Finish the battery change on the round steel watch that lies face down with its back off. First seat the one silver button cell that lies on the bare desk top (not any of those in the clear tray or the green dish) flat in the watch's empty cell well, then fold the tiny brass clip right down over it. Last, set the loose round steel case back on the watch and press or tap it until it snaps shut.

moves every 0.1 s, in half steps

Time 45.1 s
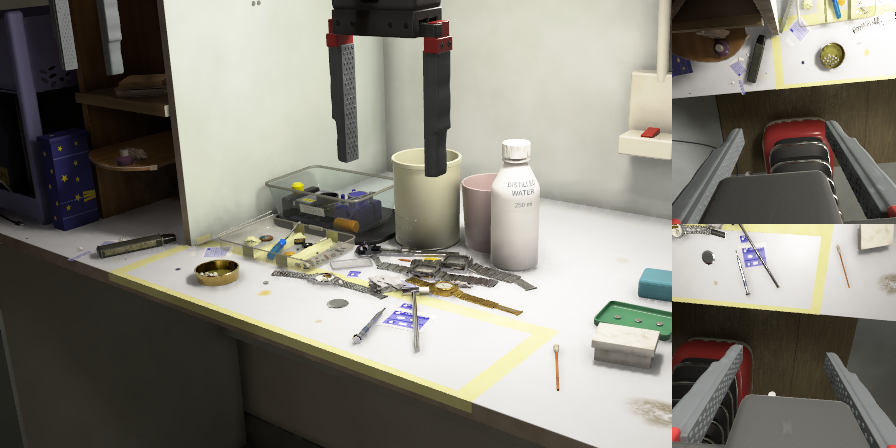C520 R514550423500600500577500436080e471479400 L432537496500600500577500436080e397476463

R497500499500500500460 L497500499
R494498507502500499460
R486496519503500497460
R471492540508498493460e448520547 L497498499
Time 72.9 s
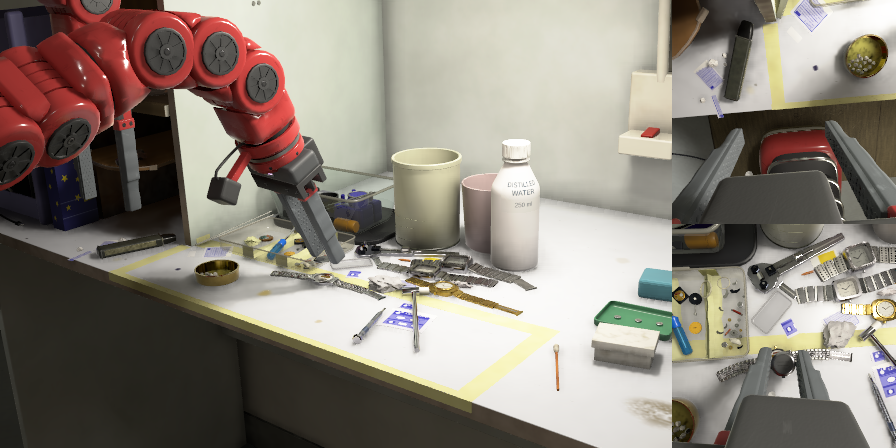C520 R498592483531591528568500427024e439535430 L432577496500600500577500436080e396516464

R496500506
hold
hold
hold
R499504498
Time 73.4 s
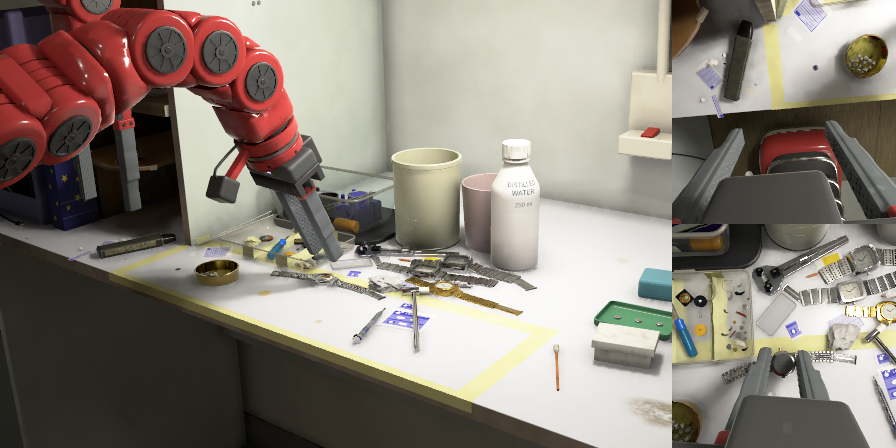C520 R497592484531591529568500427024e439535431 L432577496500600500577500436080e396516464

R499510498
R497518499
R498524501
R500524500
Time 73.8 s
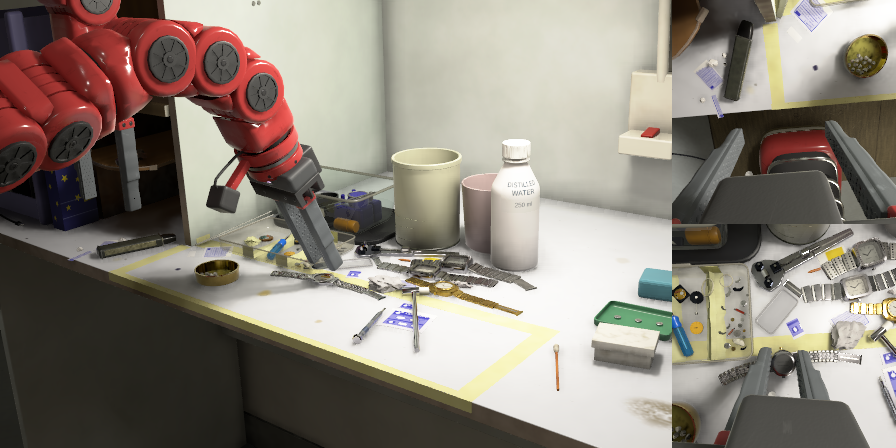C520 R497596484531591529568500427024e440536430 L432577496500600500577500436080e396516464

R502520499
R501512497
R499508498e502496495
hold
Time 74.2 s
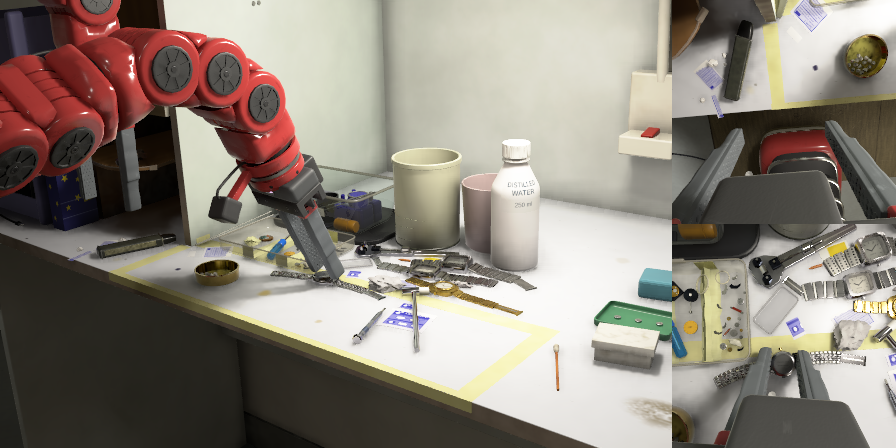C520 R497598484531591529568500427024e440537430 L432577496500600500577500436080e396516464

hold
hold
hold
R497502499
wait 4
R499502498500500500506
hold
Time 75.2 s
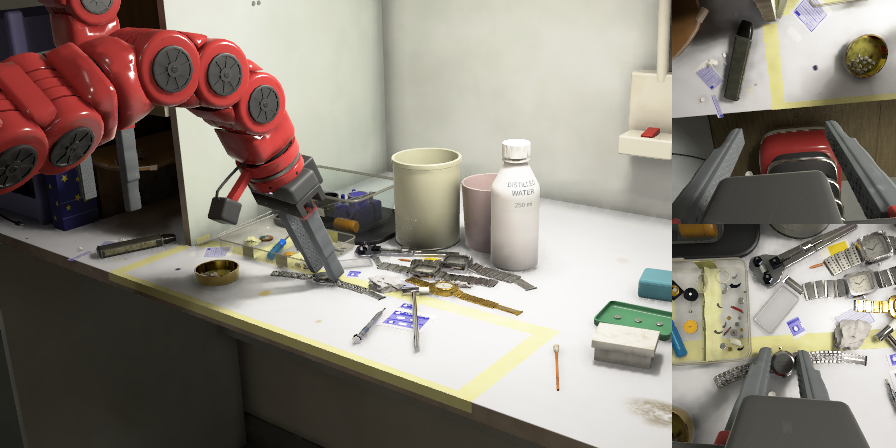C520 R497598484531591529568500427024e440537429 L432577496500600500577500436080e396516464

hold
hold
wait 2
R497496499
R497494499
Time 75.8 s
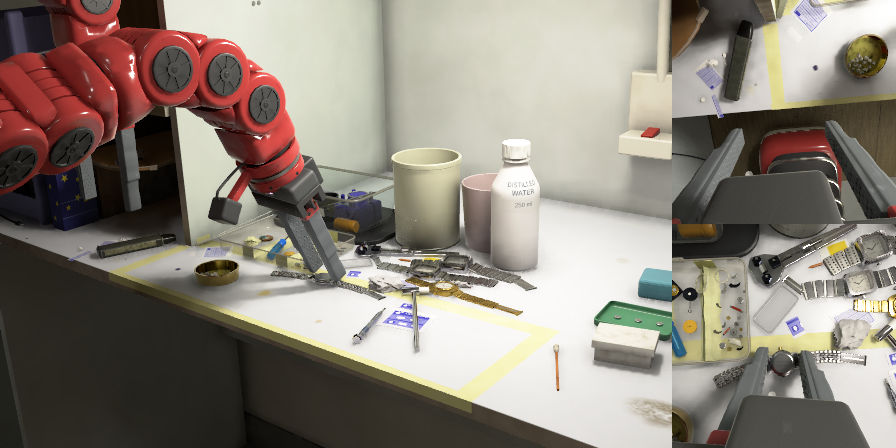C520 R497598484531591529568500427030e440537429 L432577496500600500577500436080e396516464

R498490501
R500488500
R500484500
R499486498500500500470
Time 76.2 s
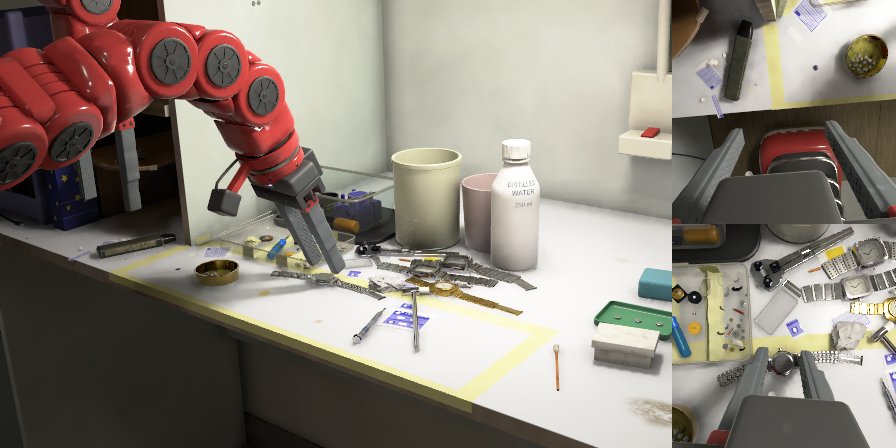C520 R497595484531591529568500427030e440536430 L432577496500600500577500436080e396516464

R499488498498500501500
R500492500497500503500
R500494504492498507500
R501498502489500511500
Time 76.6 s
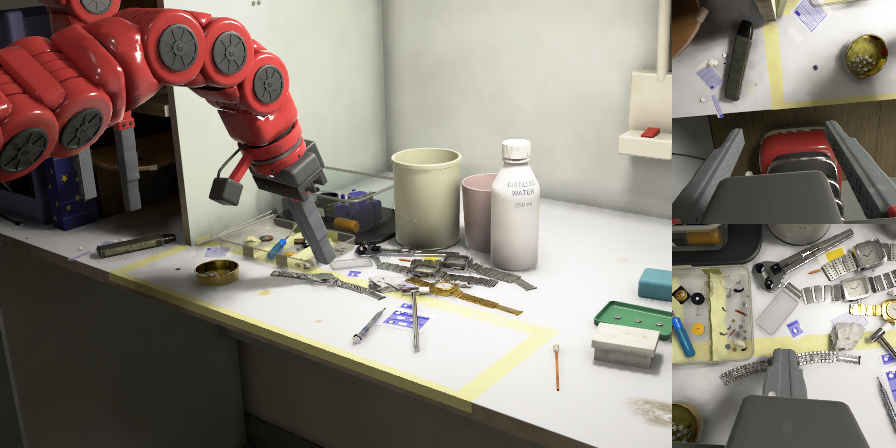C520 R497594484528592526569500427000e442534430 L432577496500600500577500436080e396516464

R499502498487500511500
R500502496491500510500
hold
hold
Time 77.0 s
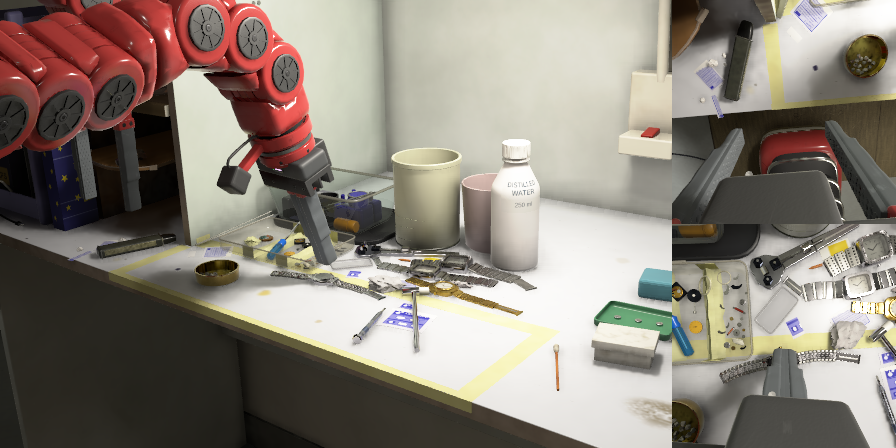C520 R497594484523595521568499427000e449528431 L432577496500600500577500436080e396516464

hold
hold
R499504498
R499506498
R499512498
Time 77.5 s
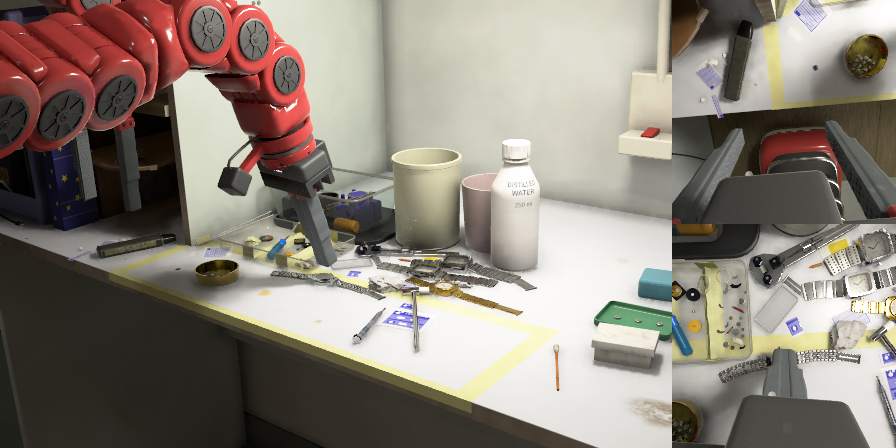C520 R497595484523595521569500427000e450529431 L432577496500600500577500436080e396516464

R498516501
R498518501
R498514501500500500500
R499508498
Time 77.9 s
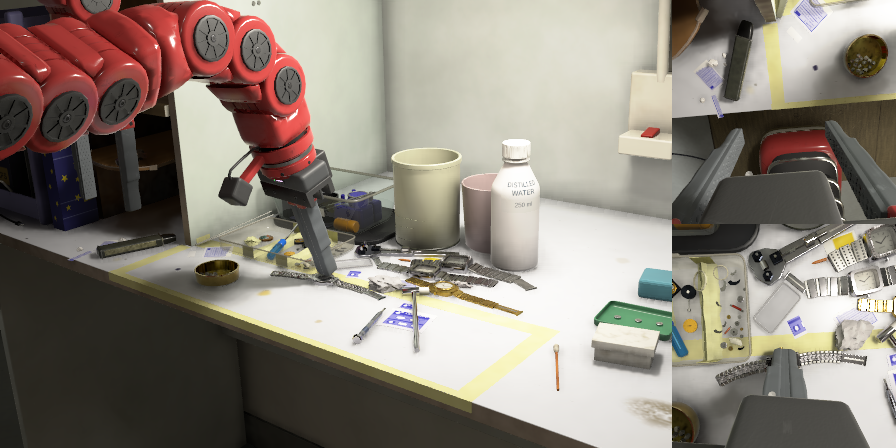C520 R497598484523595521569500427000e450529431 L432577496500600500577500436080e396516464

R499504498
hold
R499504498
hold
hold
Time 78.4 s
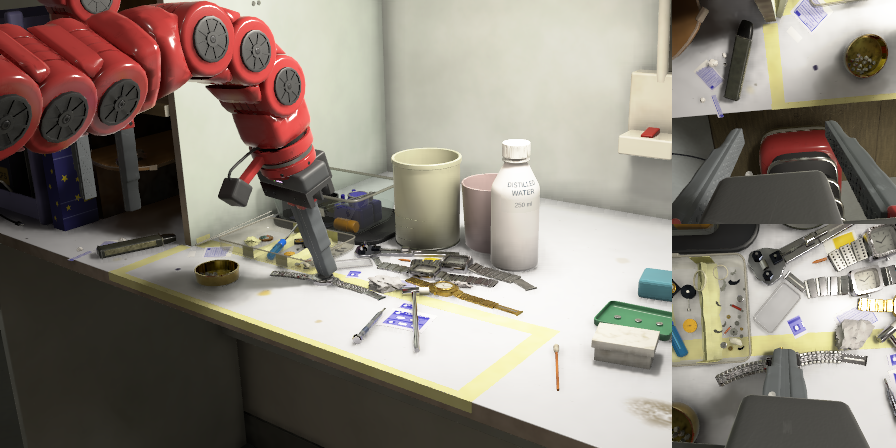C520 R497598484523595521569500427000e450530431 L432577496500600500577500436080e396516464

R499510498
R499518498
R499524498
R499530498
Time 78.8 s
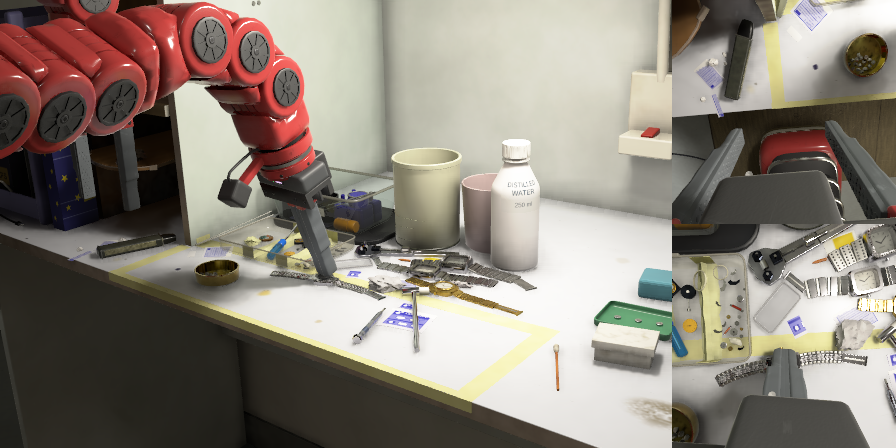C520 R497598484523595522569500427000e450530431 L432577496500600500577500436080e396516464

R499536498
R500504500500500500510
R500504500498500501505
hold
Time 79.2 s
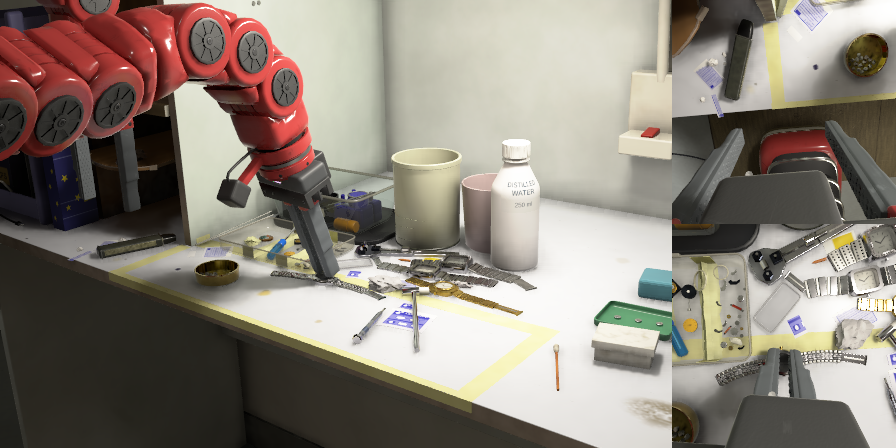C520 R497598484524595522569500427010e450530431 L432578496500600500577500436080e396516464

hold
hold
R499514498
R499522498
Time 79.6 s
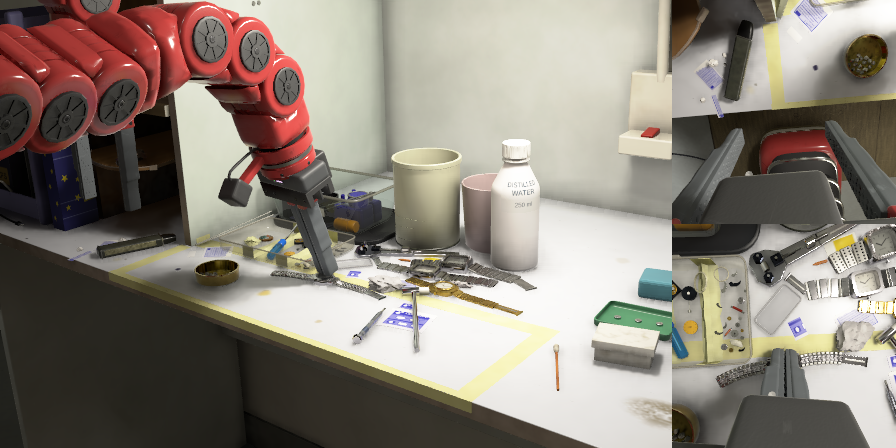C520 R497598484524595521569499427000e450530431 L432577496500600500577500436080e396516464

R499530498
R499538498
R500504500500500500500
hold
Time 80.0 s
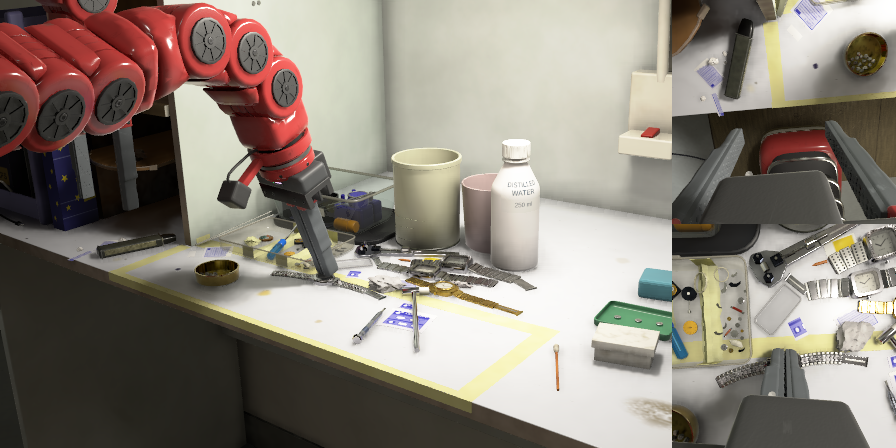C520 R497598485524594522569499427000e450530431 L432577496500600500577500436080e396516464

hold
hold
hold
R499504498
R499502498
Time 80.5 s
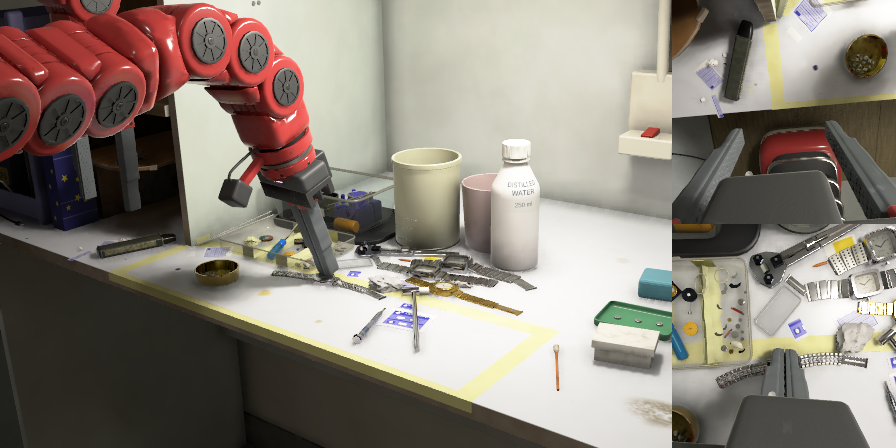C520 R498598485524595522569499427000e450530431 L432577496500600500577500436080e396516464

R498502494
R498504494
R498506494
R497508497
